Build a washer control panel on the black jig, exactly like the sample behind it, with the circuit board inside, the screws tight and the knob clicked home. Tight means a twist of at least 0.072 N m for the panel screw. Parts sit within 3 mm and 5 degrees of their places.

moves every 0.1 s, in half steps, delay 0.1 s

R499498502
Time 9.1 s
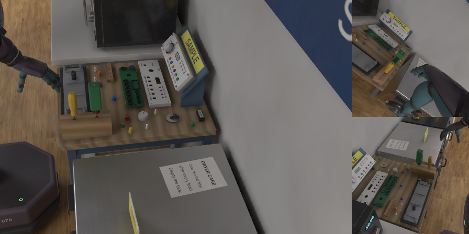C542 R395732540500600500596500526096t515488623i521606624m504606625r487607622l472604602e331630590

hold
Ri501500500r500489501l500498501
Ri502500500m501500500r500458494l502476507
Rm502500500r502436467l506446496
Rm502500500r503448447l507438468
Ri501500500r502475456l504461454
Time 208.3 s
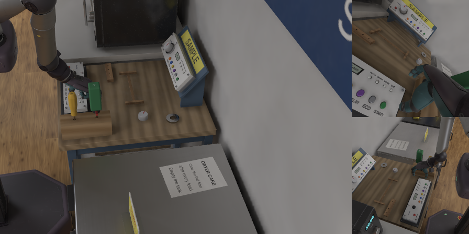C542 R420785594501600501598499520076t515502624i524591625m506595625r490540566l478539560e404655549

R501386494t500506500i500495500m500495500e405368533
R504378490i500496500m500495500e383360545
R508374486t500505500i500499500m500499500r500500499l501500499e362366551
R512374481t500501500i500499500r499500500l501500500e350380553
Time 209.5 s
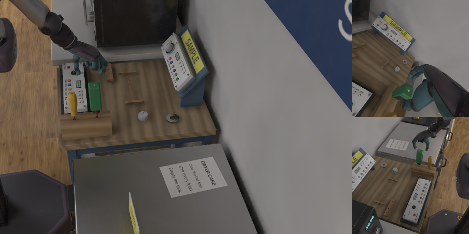C542 R432740575500600501598500521062t515509624i524585625m506585625r490540566l479539560e354617555

R514536473
R505520489498500499500
hold
hold
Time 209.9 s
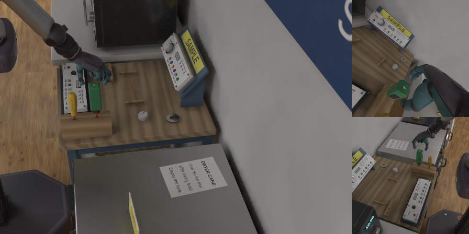C542 R435746570500600501598500521062t515509624i524585625m506585625r491540566l479539560e359622548

hold
R500504504
R501512506501500498500
R501528506
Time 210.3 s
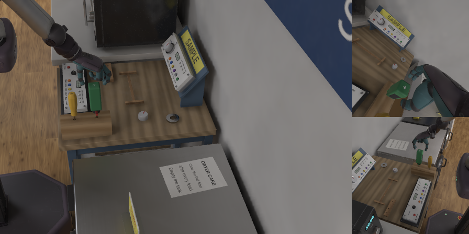C542 R435746570500600500598500521062t515509624i524585625m506585625r491540566l479539560e360622548

R499546502
R499562502
R500572500
R498570499
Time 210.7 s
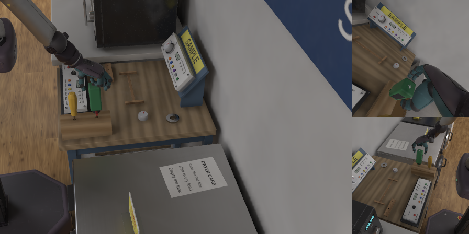C542 R435754571501600501598499521062t515509624i524585625m506585625r491540566l479539560e366626546

R497564501
R497552501
R497542501
hold
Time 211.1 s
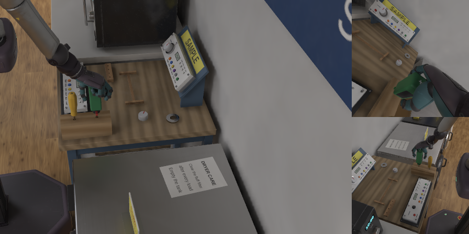C542 R435765571500600501598499521062t515509624i524585625m506585625r491540566l479539560e376633542

R497512501
hold
Rt500505500i500495500m500495500
hold
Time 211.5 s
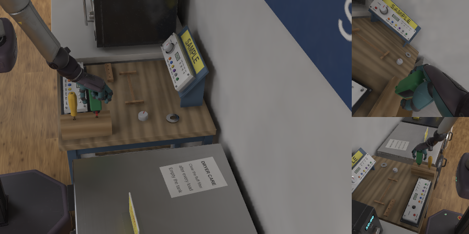C542 R435768571501600501598499521062t515509624i524585625m506585625r491540566l479539560e379636541

Rt500505500i500495500m500495500
Rt500504500i500495500m500495500
Rt500504500i500495500m500495500
Rt500504500i500495500m500495500
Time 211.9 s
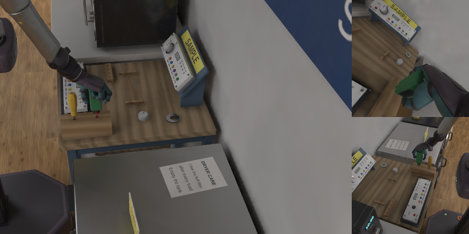C542 R435768571501600501598499521049t515514624i524578625m506579625r491540566l479539560e379636541

Rt500504500i500495500m500495500
Rt500504500i500495500m500495500
Rt500504500i500495500m500495500
Rt500506499i500497499m500497499
Rt501522495i499490497m500490496r500500497l500500498
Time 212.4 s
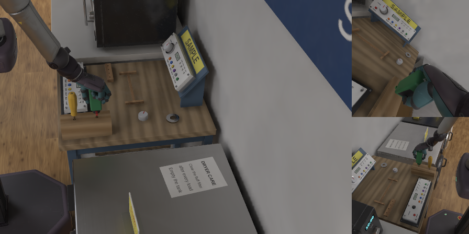C542 R435768571501600501598499521039t515518624i524573626m506573626r491540566l479539560e379636541

R497498501t503535488i498483495m499483493
Rt504538486i498480495m499481493l501500497
Rt504539485i498479494m499480492r499500497
Rt504538486m500479492l501501497
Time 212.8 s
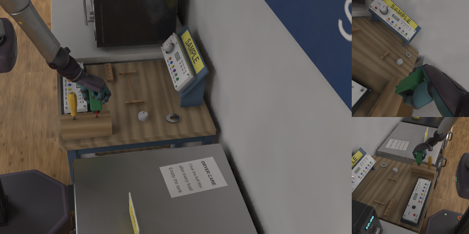C542 R435768571501600501598499521036t515522624i524572625m506572625r491540563l479539557e379636541

Rr500500497
Rr500500497l500500498
Ri497479494l500500498
Rr500501497l500500498
hold
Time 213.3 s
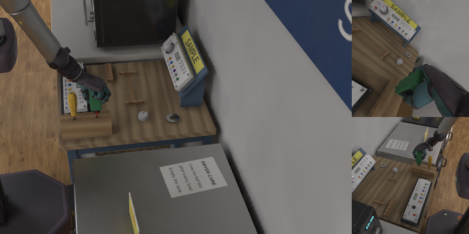C542 R435768571501600501598499521036t515521624i524572625m507572625r490540559l479540554e379636541

Rr500501498l500501498
R497496501
hold
Rr499501499l500501499
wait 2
R497482501
R497466501
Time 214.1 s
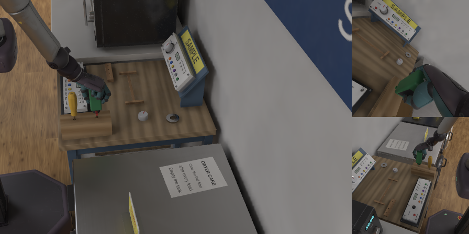C542 R435768571501600501598499521036t515521624i524572625m507572625r490542556l478542551e379636541

R497454501
R497448501
R498446499
R497446501
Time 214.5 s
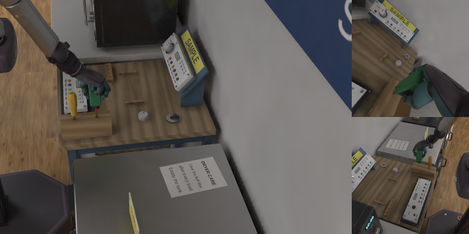C542 R435761571501600501598499521036t515521624i524572625m507572625r490542556l478542551e374631543

R497446501
R496448502
R492450509500498500500
R485456521500494500500
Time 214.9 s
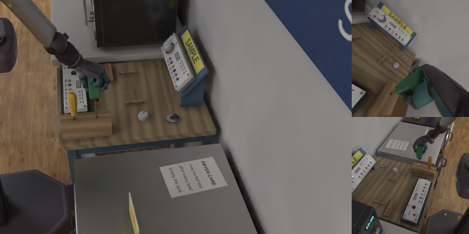C542 R435752571501600500598499521036t515521624i524572625m507572625r490542556l478542551e366625546

R465470549500490500500
R446486575500486500500
R432506594499482502500
R431522596499480502500t505539485r500501499
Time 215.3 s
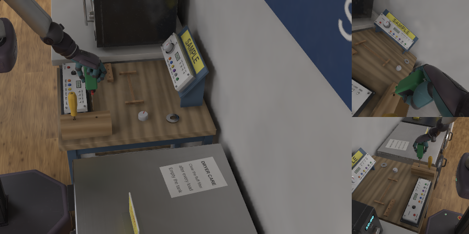C542 R430747578501600500597499526035t515521624i524572625m507572625r490542556l478542551e361621551

R443534580500482500500
R461538556500488500500
R478528528
hold
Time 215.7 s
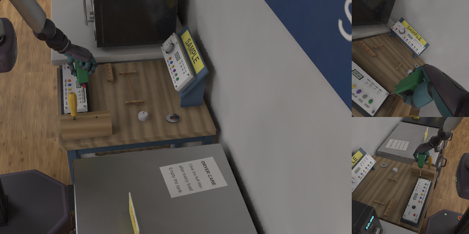C542 R420752592500600500593500536035t516521624i524572625m507572625r490543556l478542551e368620557

R496502502500498500500
hold
hold
hold
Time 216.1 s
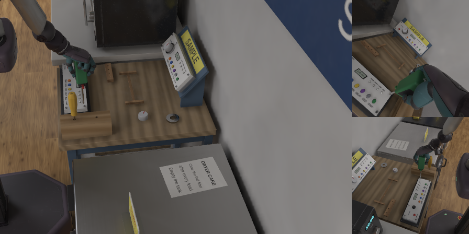C542 R419754594500600500593500537035t516521624i524572625m507572625r490543556l478542551e370621557

hold
hold
hold
R500498500
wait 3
R497504501
R500510500
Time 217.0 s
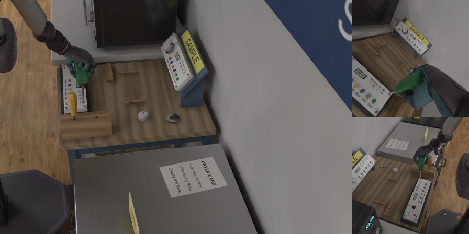C542 R420754594500600500593500537035t516521624i524572625m507572625r490543556l478542551e371621557

R500510500
R500508500
R498504499
R497504501
